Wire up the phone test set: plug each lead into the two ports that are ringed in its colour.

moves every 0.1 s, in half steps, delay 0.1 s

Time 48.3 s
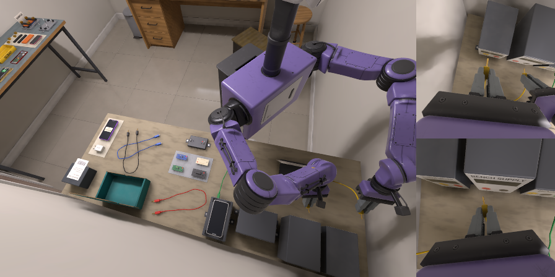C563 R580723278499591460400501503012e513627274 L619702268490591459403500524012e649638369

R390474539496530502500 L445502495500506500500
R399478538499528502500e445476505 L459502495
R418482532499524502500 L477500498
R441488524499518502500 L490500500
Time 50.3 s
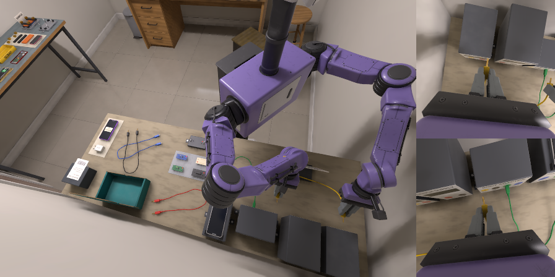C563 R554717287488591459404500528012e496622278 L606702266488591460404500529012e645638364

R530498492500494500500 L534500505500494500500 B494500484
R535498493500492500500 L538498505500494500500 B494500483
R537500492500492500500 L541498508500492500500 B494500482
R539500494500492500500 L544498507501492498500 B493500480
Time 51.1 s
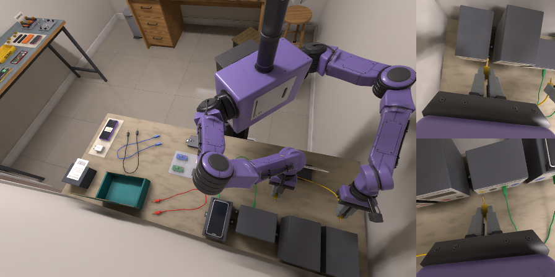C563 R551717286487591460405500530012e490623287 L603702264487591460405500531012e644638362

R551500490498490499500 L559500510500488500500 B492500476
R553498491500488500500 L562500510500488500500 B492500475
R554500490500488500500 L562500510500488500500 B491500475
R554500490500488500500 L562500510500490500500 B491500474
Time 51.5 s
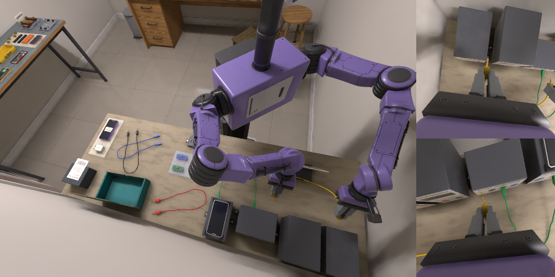C563 R550717286487591460405500531012e488624292 L603702264487591460405500531012e644638362

R556500491498488499500 L563498511500488500500 B491500474
R557500489500488500500 L568498512500488500500 B491500474
R560498489500488500500 L568500512500488500500 B491500474
R560498489500488500500 L569500513500488500500 B491500474
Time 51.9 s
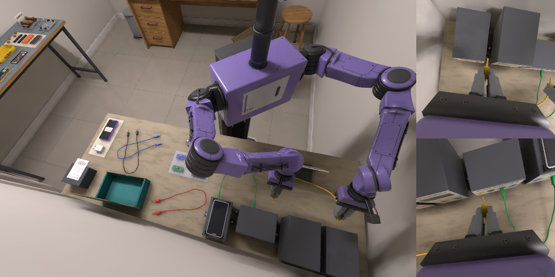C563 R549717286487591460405500531012e485625299 L602702264487591460405500532012e644638361

R559500490500488497500 L568500512501488498500 B491500474
R559500490500486497500 L568500512501488498500 B491500475
R559498490498486499500 L567500514501488498500 B491500475
R559498490500488500500 L567500514500488500500 B491500475
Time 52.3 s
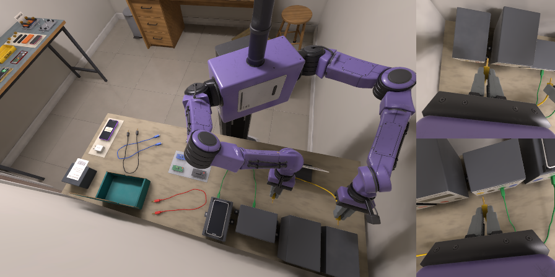C563 R549717286487591460405500531012e483627307 L602702263487591460405500532012e643638361

R559500490500488500500 L567500514500488500500 B491500475
R556500491500488500500 L565500512500488500500 B492500476
R555500493500488500500 L564500514500488500500 B492500477
R555500493500488500500 L562500513500488500500 B492500478
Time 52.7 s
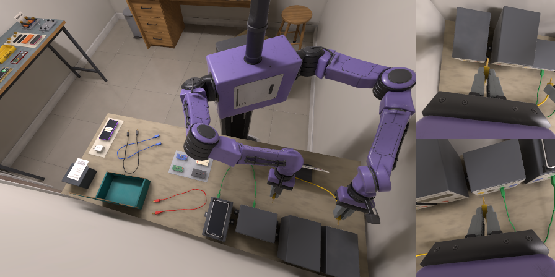C563 R550717286487591460405500531012e482629314 L602702264487591460405500532012e644638361

R553500491498488499500 L562500513500488500500 B493500479
R552498493498488499500 L559498513500488500500 B493500480
R549500493500490500500 L558498512500490500500 B493500482
R546500494500490500500 L553500511500490500500 B494500483
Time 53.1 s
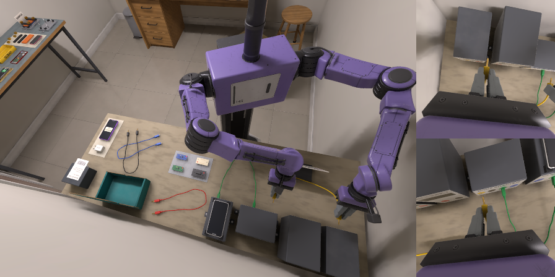C563 R550717286487591460405500530012e483631320 L603702264487591460405500531012e644638362

R544498497500492500500 L549500513500492500500 B495500484
R541500495500492497500 L546502511501492498500 B495500484
R538500495501492498500 L545500510501492498500 B495500486
R534500497500492500500 L540498509500492500500 B495500487
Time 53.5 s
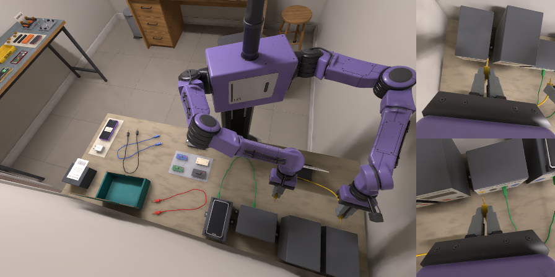C563 R551717286488591460405500530012e483633325 L604702265487591460405500530012e645639362

R531498498500492500500 L537498510500492500500 B496500489
R531498498498494499500 L535500510500494500500 B496500491
R528500498498494499500 L532500511500494500500 B497500493
R526500499500494500500 L527500510 B498500494
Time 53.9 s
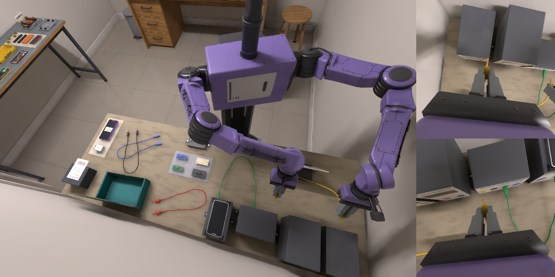C563 R553717286488591460404500529012e485635328 L606702266488591460404500529012e646639364

R519500501 L521500508500496500500 B499500495
R514500501500496500500 L518500506
R512500501 L514500505500496500500 B499500499
R510500503 L513500507
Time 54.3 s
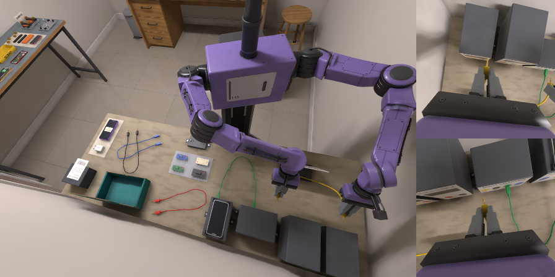C563 R555717287489591459404500527012e486636329 L608702266488591460404500528012e647639365

R509498501500498500500
L506498505
R503500500
hold
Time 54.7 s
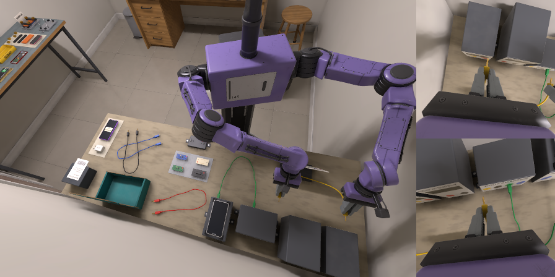C563 R556717287489591459403500526012e487636330 L609702267489591459404500527012e648639366

hold
hold
R494518501 L496510499
R488536499500502500500 L492520497
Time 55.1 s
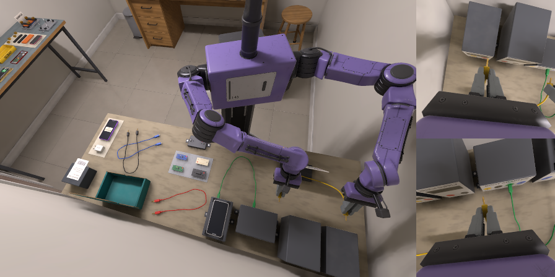C563 R556718287489591459403500526012e487636330 L609702267489591459404500527012e648639366

R484548498 L490528497
R485546497 L491524496
R490530497 L494516498
hold
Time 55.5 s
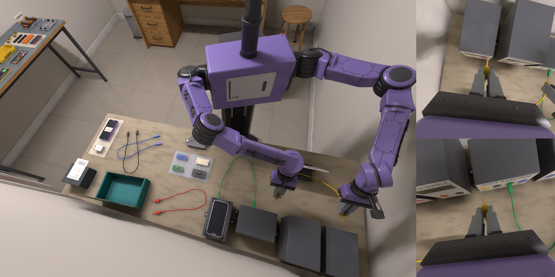C563 R554725286489591459404500527012e486640329 L608706267489591459404500527012e647640365

hold
hold
hold
R495516486
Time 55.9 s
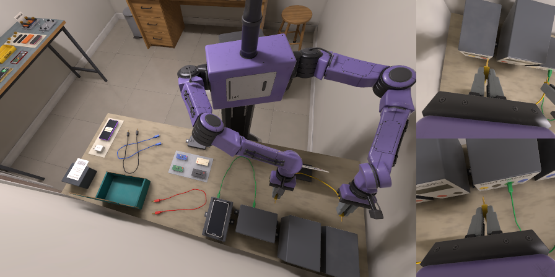C563 R553726287489591459404500527012e486640329 L608707267489591459404500527012e647641365

R490532473
R487550463
R490558463497500500500
R493562473
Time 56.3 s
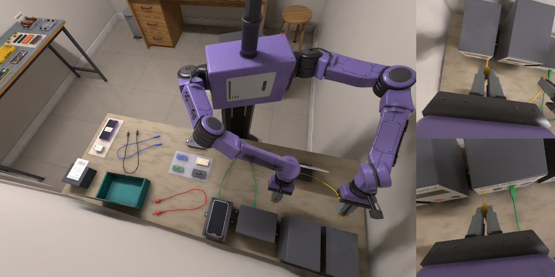C563 R552733281488591459404500527012e487646328 L608707267489591459404500527012e647641365

R496560485
R497550493
R497538493
R497522490
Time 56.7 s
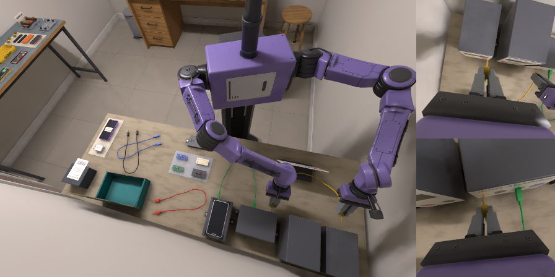C563 R551742279488590459404500527012e489653328 L608707267489591459404500527012e647641365

R497510488
R497502488
R497500488
hold
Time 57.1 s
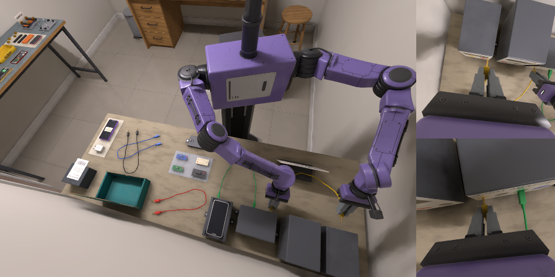C563 R551743277488590459404500527012e489654329 L608707267489591459404500527012e647641365

hold
R498498496
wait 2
R495498486
R492500477
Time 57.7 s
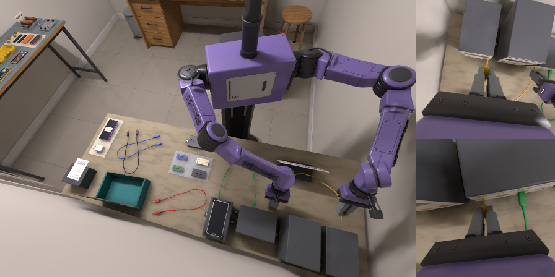C563 R551743277488590459404500527012e489654328 L608707267489591459404500527012e647641365

R491500469
R490500463
R488500462
R487500456
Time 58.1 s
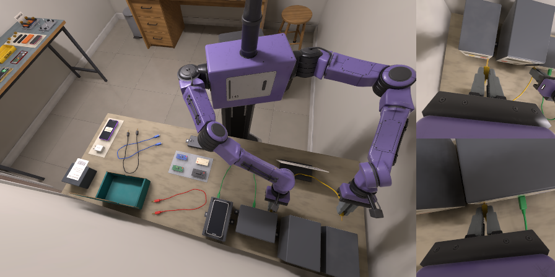C563 R550743275489591460404500527012e489655329 L608706268489591459404500527012e647641365

R488500459
R490500466
R493500475
R497500490
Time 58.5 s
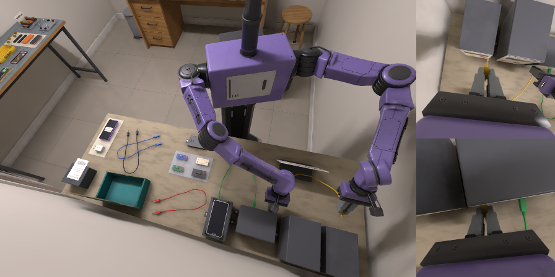C563 R550743274489591461404500527012e489656329 L608706268489590459404500527012e647641365

R498500499 L497506490
R501500506
L498500499
hold
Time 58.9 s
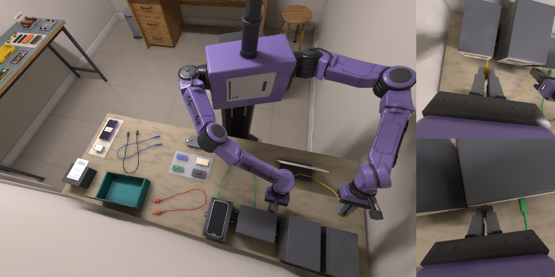C563 R550743274488590459404500527012e489655328 L607707266489591459404500527012e647641364

hold
hold
hold
R501500506500500500520
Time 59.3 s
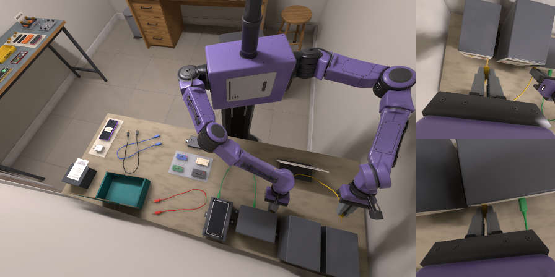C563 R550743274488590458404500527012e489655328 L607707266489591459404500527012e647641364

hold
hold
hold
R500496500 L503502500
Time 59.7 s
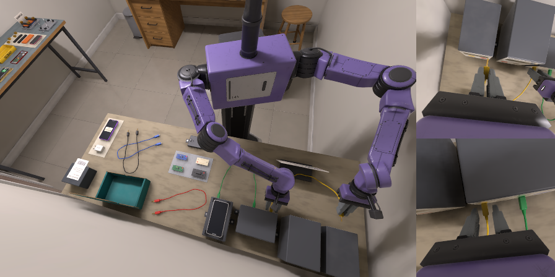C563 R550743275488590458404500527032e489655329 L608707267489591459404500527012e647641365

R500480503 L512516501
R503458510 L523532502
R503428517 L539552504
R502408524 L550564502
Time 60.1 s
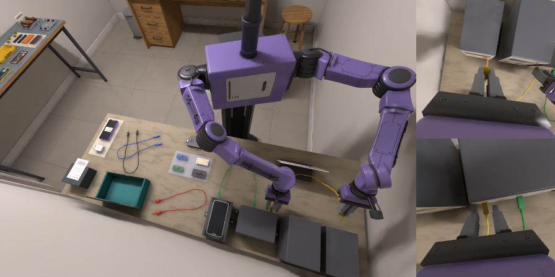C563 R550738276489590458404500527032e487651328 L611711267489591459404500527012e647642365

R498394526 L556570504499498502500
R496388529503500500500 L554568504
R492390529 L544558504
R490398527 L533542502
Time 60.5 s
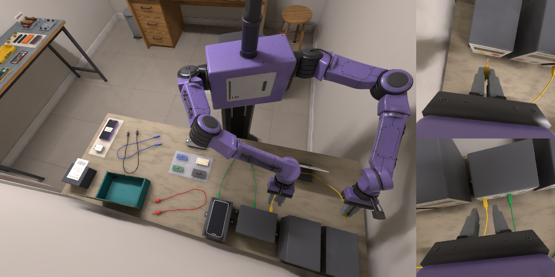C563 R550719280489590459404501527032e482638328 L620723267488590459404499526012e649647367

R491418523 L517524500
R493440517
R496466509
hold
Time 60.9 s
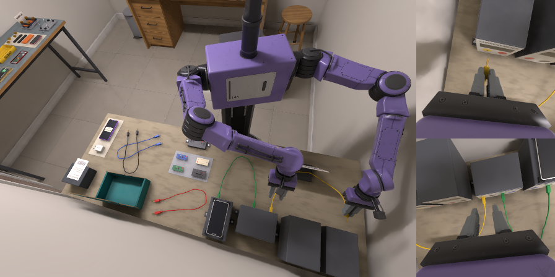C563 R549707284489591459404501527032e479630329 L622726267488590459404500526012e649649367

R499496502
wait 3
R500500500
L497508493
L494522481
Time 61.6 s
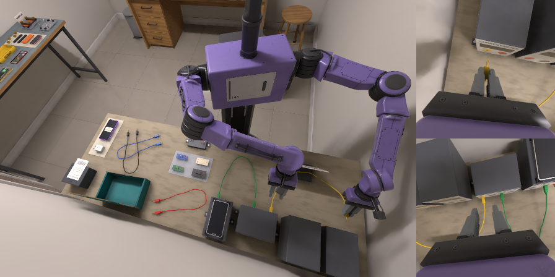C563 R549707284489591459404500527032e479630329 L622726267488590459404500526012e649649366

L492540470500502500500
L491554464
L492560467
L494562478
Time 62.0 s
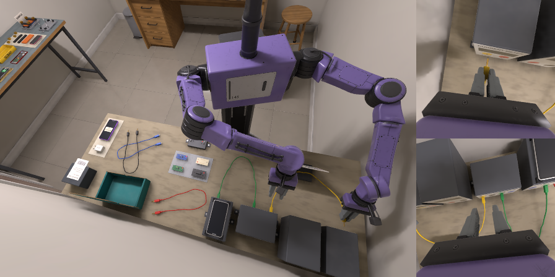C563 R549707284489591459404500527032e479630329 L621734262488591460404499527012e644653360

L497554488498500499500
L499544494
L499528494
L497516490
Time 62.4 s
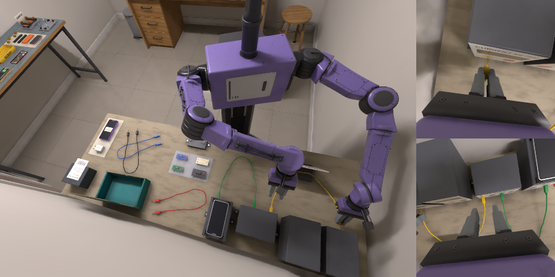C563 R549707284489591459404500527032e479630329 L620743260488590459404500527012e641657357

L495506486
L495502486
L495500489
L497498493
